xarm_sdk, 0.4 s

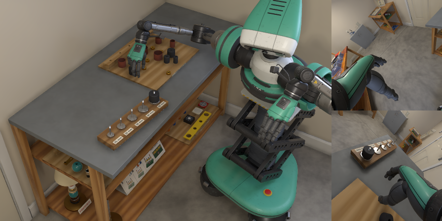R 378 -542 101, 0 0 -100, 91 43 0, 59, tips 15 10 125, 24 83 126, 6 84 126, -10 41 66, -22 39 59. L 441 250 308, 0 0 -100, -100 0 0, 96, tips 15 12 123, 21 -106 124, 4 -106 125, -13 -107 122, -28 -104 102. Base. Camera 1440 750 1337, -52 -54 -67, -73 69 1
right.set_servo_cartesian([377.8, -542.1, 101.3, -179.9, -0.3, 115.2])
right.set_gripper_position(522)
right.move_thumb(15.1, 9.5, 124.6)
right.move_index(23.8, 83.2, 125.7)
right.move_middle(6.2, 83.7, 125.5)
right.move_ring(-9.9, 40.5, 65.6)
right.move_little(-21.6, 39.4, 59.0)
left.set_servo_cartesian([440.6, 249.8, 308.4, 180.0, 0.0, -90.0])
left.set_gripper_position(850)
left.move_thumb(15.1, 12.0, 123.1)
left.move_index(21.1, -105.7, 124.2)
left.move_middle(4.0, -106.2, 125.3)
left.move_ring(-12.5, -106.9, 121.5)
left.move_little(-28.1, -104.4, 102.2)
base.move(0.0, 0.0, 0.0)

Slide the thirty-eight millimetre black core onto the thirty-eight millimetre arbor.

right.set_servo_cartesian([348.3, -632.3, 90.1, -179.5, -0.1, 115.1])
right.set_gripper_position(526)
right.move_thumb(15.1, 9.6, 124.6)
right.move_index(23.8, 83.4, 125.8)
right.move_middle(6.1, 83.9, 125.6)
right.move_ring(-9.9, 40.6, 65.8)
right.move_little(-21.3, 39.4, 58.3)
left.set_servo_cartesian([440.7, 249.8, 308.2, 180.0, 0.0, -90.0])
base.move(0.1, 0.1, 0.0)
